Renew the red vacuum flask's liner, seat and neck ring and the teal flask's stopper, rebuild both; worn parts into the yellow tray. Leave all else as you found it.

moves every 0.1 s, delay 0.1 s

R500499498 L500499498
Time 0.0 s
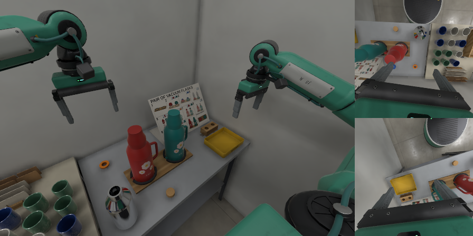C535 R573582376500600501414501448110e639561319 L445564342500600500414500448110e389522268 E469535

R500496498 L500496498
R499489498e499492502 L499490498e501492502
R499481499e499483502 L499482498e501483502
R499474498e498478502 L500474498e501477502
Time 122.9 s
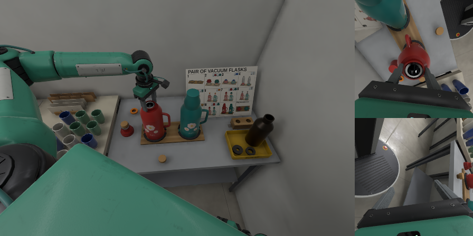C550 R536690262433568529456432558110e551644156 L474628374500600501438501422057e388558341 E527550

L500500498499559501500
L500501498499560501500
Re500501501 L500501498499559501500e502499502
L500501498499558501500
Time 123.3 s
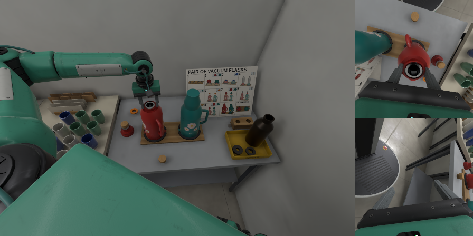C550 R536690262433568529456432558110e551644156 L474628374501600501400501496057e388559341 E527550

L501501498499554501500
L501500498499543501500
L500500498499530501500
L500500498500515501500
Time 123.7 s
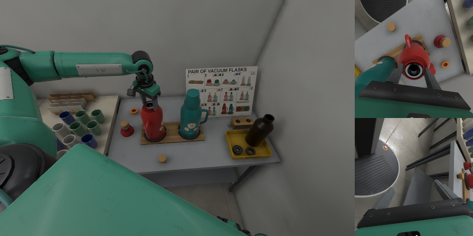C550 R536690262433568529456432558110e551644156 L474628374500600500418500557057e388558341 E527550

L500501498500505500512
hold
hold
L501498499500500501500
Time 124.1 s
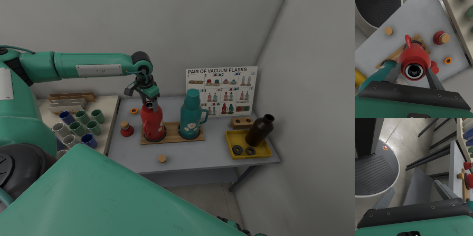C550 R536690262433568529456432558110e551644155 L473629374501600500426500568069e388559340 E527550

L501498499500498501500
Re500501501 L501498499500487500500e501496501
L501497499500473500500
L500496498501463500500
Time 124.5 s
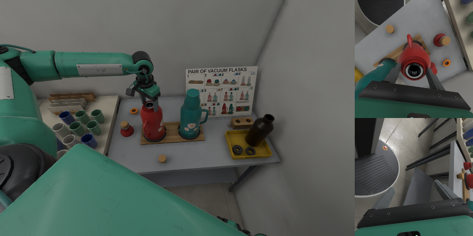C550 R536690262433568529456432558110e551644155 L474628374500600500422500562069e388558341 E527550

L500497498501456500500
L500498499500450500500
Re500501501 L501499499500446500500e501499501
L501499499501444500500
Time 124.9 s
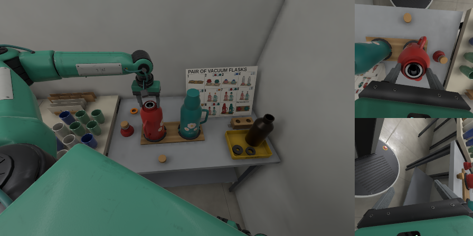C550 R536690262433568529456432558110e551644156 L474627374500600500400500505069e388558341 E527550

L501498498501442500500
L500499498500442500500
L500499498500442500500e500500501
L500499499501442500500
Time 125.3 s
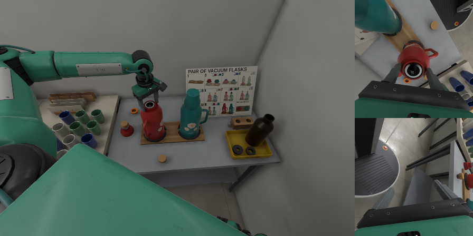C550 R536690262433568529456432558110e551644156 L474627374500600500429500430069e388558341 E527550

L501499499501442500500
L501499499500442500500e500500501
L500498499500442500500
L500499499501443500500
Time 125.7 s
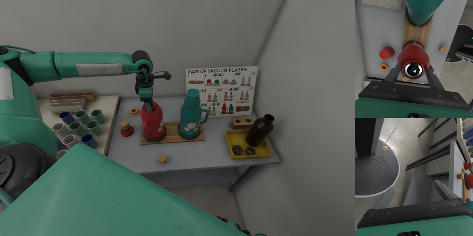C550 R536690262433568529456432558110e551644155 L474628374500600500515500401069e388559341 E527550

L500499498501443501500e500500501
L501499498500442501500
L501498499500442500500
L501499499501443500500e499500501
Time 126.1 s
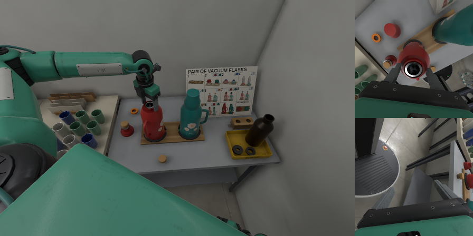C550 R536690262433568529456432558110e551644156 L474628374500600500578500437069e388559341 E527550

L500499498501442500500
L500499498501442500500
L500499499500443500500e500500501
L500499499500445501500
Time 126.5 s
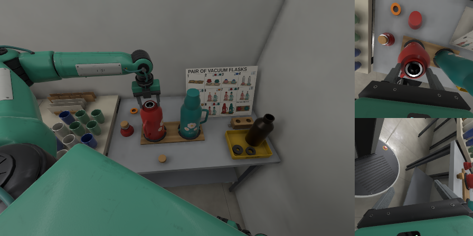C550 R536689262433568529456432558110e551644155 L474627374500600500597500526069e388559340 E527550

L501499499500448501500
L501499498501459500500
L500499498501473500500
L500498499500486500500
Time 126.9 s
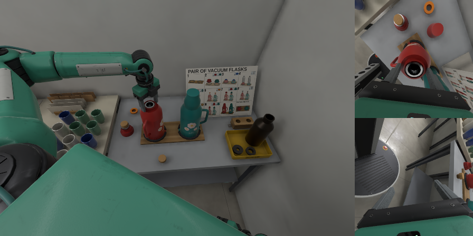C550 R536689262433568529456432558110e551644155 L474627374500600500560500580069e388559340 E527550

hold
L501499499
hold
hold
hold
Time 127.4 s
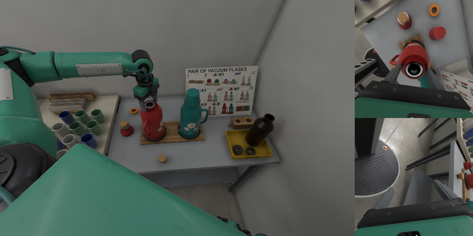C550 R536689262433568529456432558110e551644155 L474627374500600500554500584069e388559340 E527550

L500499498500500500460
L500499499500500500460
L500499499500500500460
L501499498500500500490
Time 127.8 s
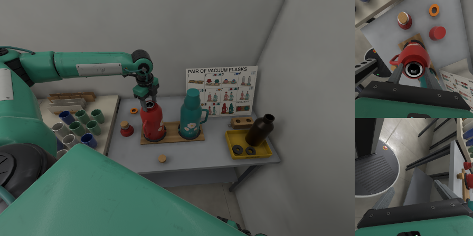C550 R536689262433568529456432558110e551644155 L474627374500600500554500584057e388559340 E527550

L501499498501507500490e501496502
L500499498500520500490
L500499499500534500500
L500499499500546500500
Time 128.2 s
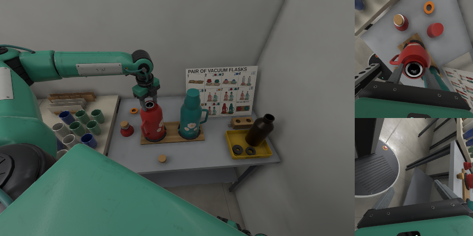C550 R536689262433568529456432558110e551644155 L474627374500600500568500573057e388558341 E527550

L501499498500554500500
L501499498500557500500e500499501
L501499498499558499500
L501499499499558499500
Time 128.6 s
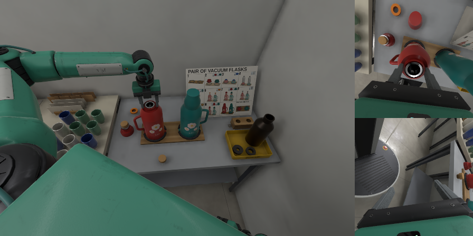C550 R536689262433568529456432558110e551644155 L474627374499600500599501514057e388559341 E527550

L501499498499557499500e500499501
L501499498499558499500
L501499498499558499500
L501499498499558499500e500500501
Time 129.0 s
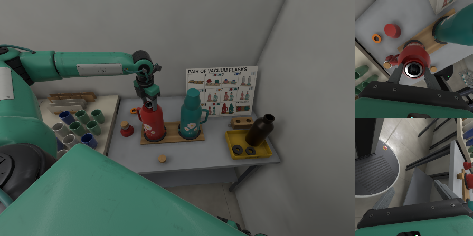C550 R536689262433568529456432558110e551644155 L474628374499600500577501436057e388558341 E527550

L501499498499557499500
L501499498498558499500
L501499498498557500500e500498501
L501499497498557500500
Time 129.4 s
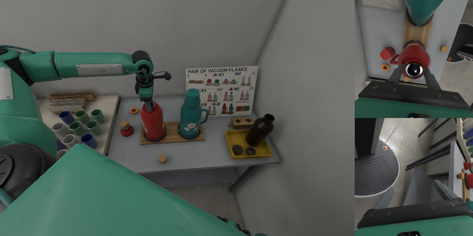C550 R536689262433568529456432558110e551644155 L474628374500600501493501400057e388559340 E527550

L500499497498558500500
L500500498498558500500
Re500502501 L500500498499555501500e502498501
L500499498499551501500
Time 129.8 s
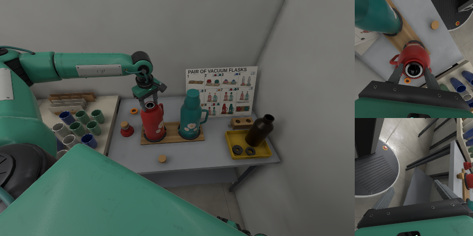C550 R536690262433568529456432558110e551644155 L474628374501600501429501430057e388559340 E527550

L500499498499544501500
L500499498499537501500
L500499498500531501500
L500499498500527501500
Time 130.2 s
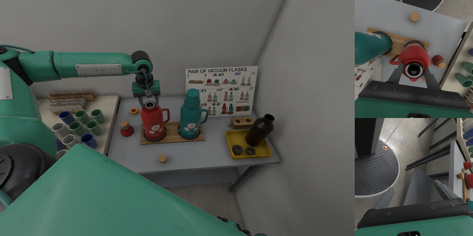C550 R536690262433568529456432558110e551644155 L474628374501600500400501493057e388558340 E527550

L500499498500524501500
Re500501501 L500499498500522501500e503497502
L500499498500519501500
L500499499500499500500
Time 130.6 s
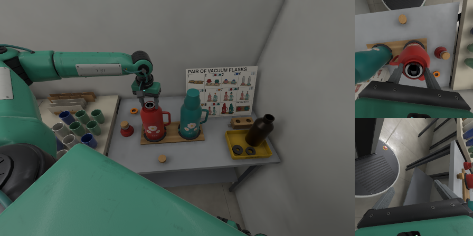C550 R536690262433568529456432558110e551644155 L474628374501600500403501523058e388558340 E527550

L501499499500493500490
L501498499501497500490
L501498498501501500490
hold
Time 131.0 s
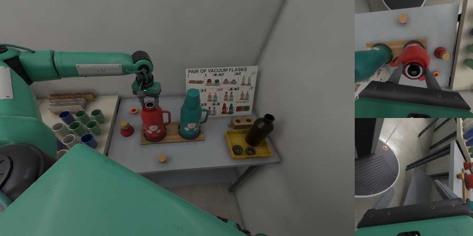C550 R536689262433568529456432558110e551644155 L474628374500600500402500520057e388558341 E527550

L500499499500500500515
hold
L501498499
L501490499
